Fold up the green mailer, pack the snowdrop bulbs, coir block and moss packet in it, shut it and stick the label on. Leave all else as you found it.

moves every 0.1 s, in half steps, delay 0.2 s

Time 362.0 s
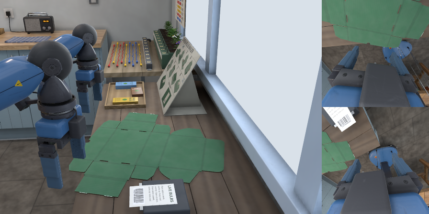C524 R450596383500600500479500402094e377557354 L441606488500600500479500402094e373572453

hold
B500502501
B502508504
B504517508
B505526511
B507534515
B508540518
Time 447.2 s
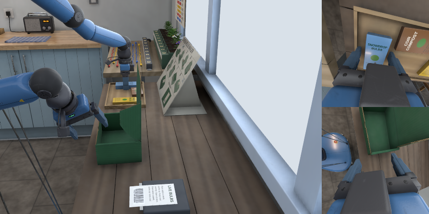C524 R445611455528582550592463509089e350574432 L453645638500600500508500400080e406545588

L500500500500500500470
hold
hold
hold
hold
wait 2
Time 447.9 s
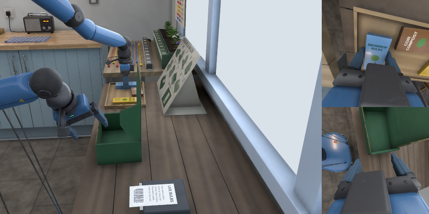C524 R445611455528582550592463509089e350574432 L453645638500600500508500400056e406545588

L498500500500500500493
L500488500
L500464500
L500446500500502500500
L498426493500506500500
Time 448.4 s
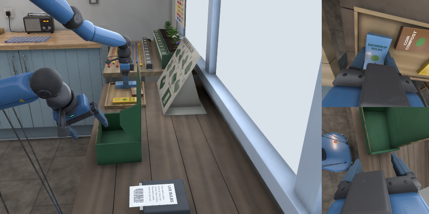C524 R446611455528582550592463509089e350574432 L453643638500600500508500400055e405547587

L497406487500510500500
L497420462500518500500
L496450435500528500500
L495478416500534502500
L497492408500534502500
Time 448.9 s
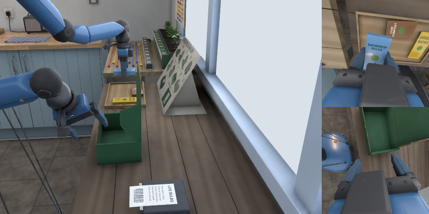C524 R445611455528582550592463509089e350574432 L452623633501600501496501400055e397558577

L497500408500534500500
L495502408498534500500
L495502408498534501500
L494500410500534502500
L494500410500534500500
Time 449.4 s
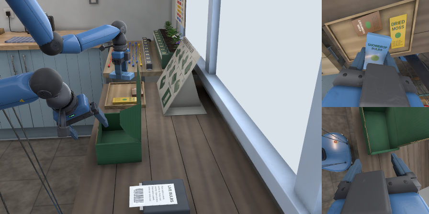C524 R446611455528582550592463509089e350574432 L451621608500600501465501406055e388568561

L494500410498534500500
L494500410498534500500
L494500410500532500500
L496502410500532500500
L497502408498534500500
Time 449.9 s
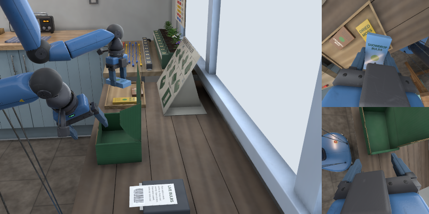C524 R445611455528582550592463509089e350574432 L450621583500600501437501423055e380573549

L494500410498534500500
L494500410500534502500
L497500406500532502500
L500502403498532500500
L503502398498530500500
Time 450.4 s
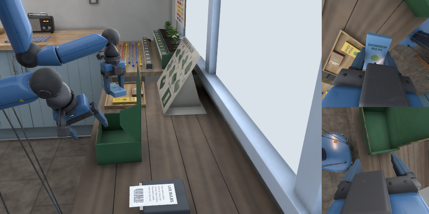C524 R445611455528582550592463509089e350574432 L449622558500600501415500447055e372575541

L509504393498528500500
L515504392500524500500
L519506393500520500500
L520506391498520500500
L521504392498520500500
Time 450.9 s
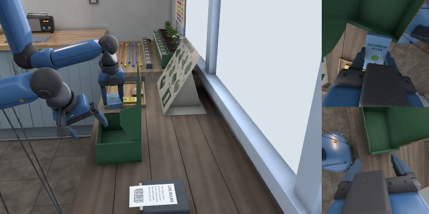C524 R445611455528582550592463509089e350574432 L452623529500600501404501471055e372575537

L521504392498518500500
L521504394498518501500
L515502425498514500500
L506500469
hold
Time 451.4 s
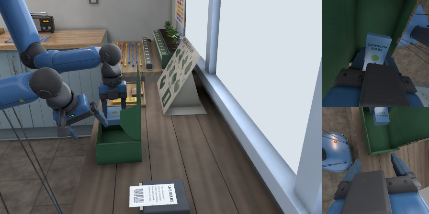C524 R445611455528582550592463509089e350574432 L457624500500600501401500488055e382573530

hold
hold
hold
L502536499
L502572499500498502500
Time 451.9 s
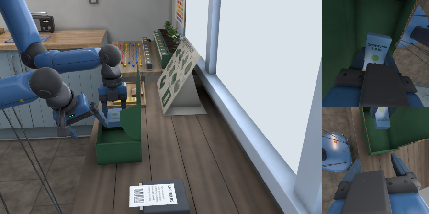C524 R445611455528582550592463509089e350574432 L457624499501600500401501489055e383572528

L502582500
L502574500
L500556500500500500500
L500536500
L500516500
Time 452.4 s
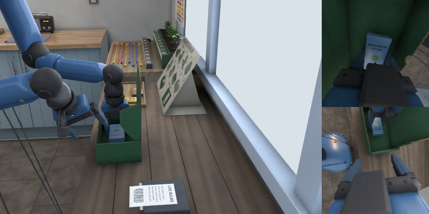C524 R446611455528582550592463509089e350574432 L458642499499600500401499489055e384572528

hold
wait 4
L498498500
hold
hold
L500498500
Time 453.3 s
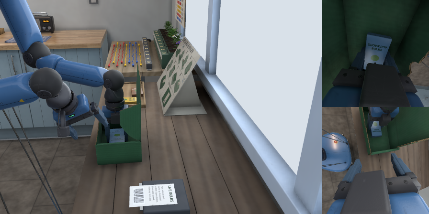C524 R445611455528582550592463509089e350574432 L458646499499600500401499489055e385572528

hold
hold
L500500500500500500523
hold
hold
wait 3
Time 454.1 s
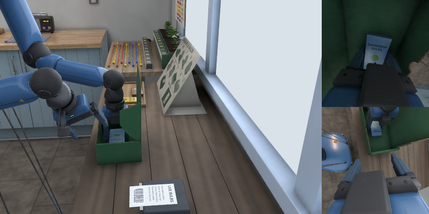C524 R445611455528582550592463509089e350574432 L458646499499600500401499489070e385572528

L500474500
L500430500
L499402504
L498396510
L493420535
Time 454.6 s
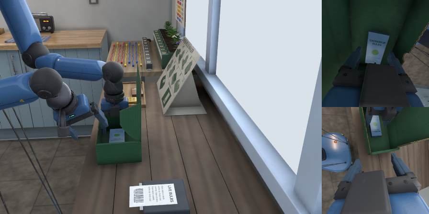C524 R446611455528582550592463509089e350574432 L458636499500600500401500489078e384572528

L486458573
L481488600
L480500609
L480502609500498500500
L479502606
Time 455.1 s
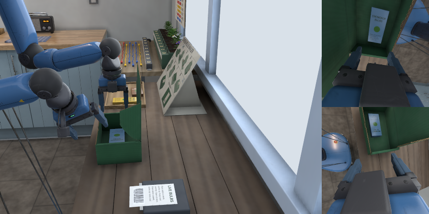C524 R445611455528582550592463509089e350574432 L455621515500600500401500489078e379574533

L483502607
L489502607
L499500607502498500500
L512502608
L522502609
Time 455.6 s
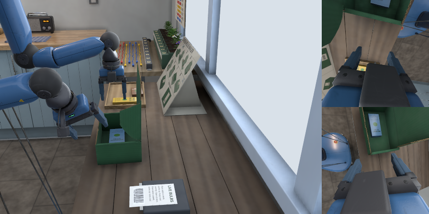C524 R445611455528582550592463509089e350574432 L450622544500600499401500488078e372575539

L526502608502498500500
L529502604
L531502605
L531500605
L529500604502498499500
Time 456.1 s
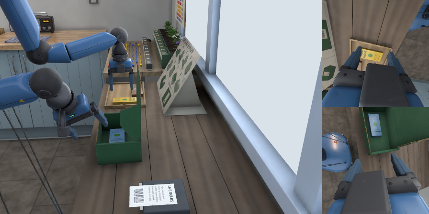C524 R445611455528582550592463509089e350574432 L456623573499600499401499486078e381573545

L531500605
L531502605502498500500
L529500604
L529500606
L522500582500498498500
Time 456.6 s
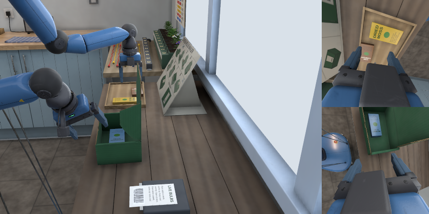C524 R445611455528582550592463509089e350574432 L464623602499600500401499485078e395566559

L511498538
L502498507
L500498498502500500500
hold
hold
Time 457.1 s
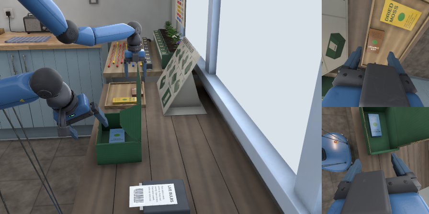C524 R445611455528582550592463509089e350574432 L468623616500600500401500484078e403558570

L502536500500502500500
L503570503
L503574503500502498500
L503560503
L500548500500502498500
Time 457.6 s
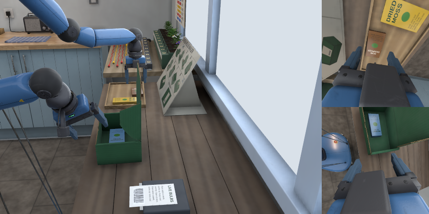C524 R445611455528582550592463509089e350574432 L468633616499600500401499485078e405557570

L500534500
L500518498
hold
L500500500
hold
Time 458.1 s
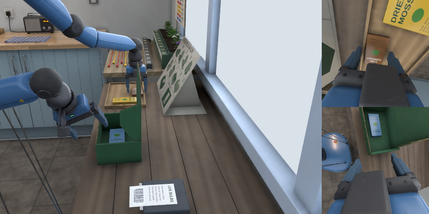C524 R445611455528582550592463509089e350574432 L469642616500600500401500486078e408553573

L500500500500500500472
L500498500
L500498500
hold
hold
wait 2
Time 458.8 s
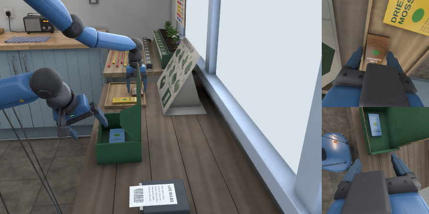C524 R445611455528582550592463509089e350574432 L469642616500600500401500486065e408553573

hold
L500494500500500500492
L500466500
L499434498
L496410493
L493404480
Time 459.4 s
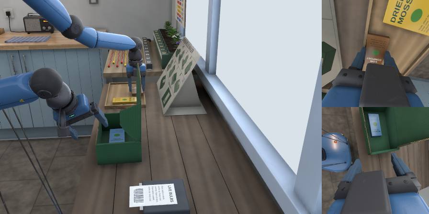C524 R446611455528582550592463509089e350574432 L469639616501600500401501486055e407555572

L484428448
L476460417500502502500
L471484402
L469496395
L468500393
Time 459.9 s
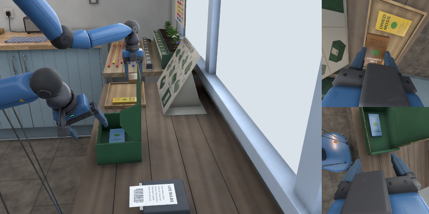C524 R445611455528582550592463509089e350574432 L466620605501600501401501486055e398564562

L467502395
L469502395
L469502395
L469502395500502502500
L470502393
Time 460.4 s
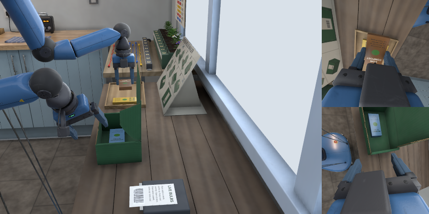C524 R445611455528582550592463509089e350574432 L458619577500600501401501487055e384572548

L474502392498502500500
L480504394
L490504392
L503504391
L511506391
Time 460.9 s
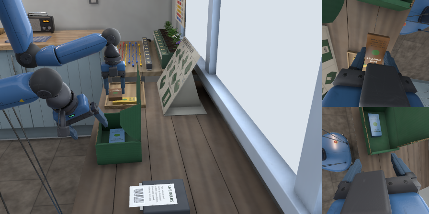C524 R445611455528582550592463509089e350574432 L451620548500600501401501488055e372575539

L518508391
L521506392
L521506392
L520506391498502500500
L518504397
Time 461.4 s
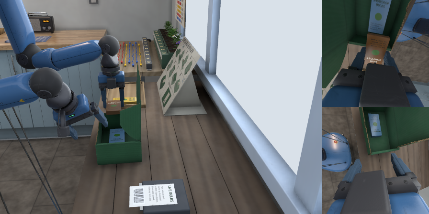C524 R446611455528582550592463509089e350574432 L454621519500600501401500488055e376574534

L512502437
L505500479
hold
hold
hold
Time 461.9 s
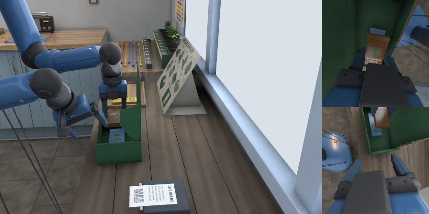C524 R446611455528582550592463509089e350574432 L458622499500600501401500489055e384572528

hold
L500530498
L500556498
L498560500
L500552502500500500500
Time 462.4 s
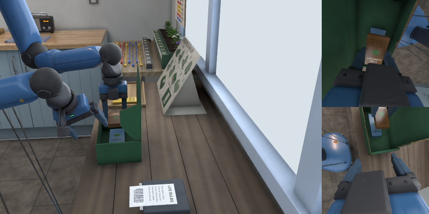C524 R445611455528582550592463509089e350574432 L458625499500600500401500489055e384572528

L500538502
L500524500
hold
L498502500
hold
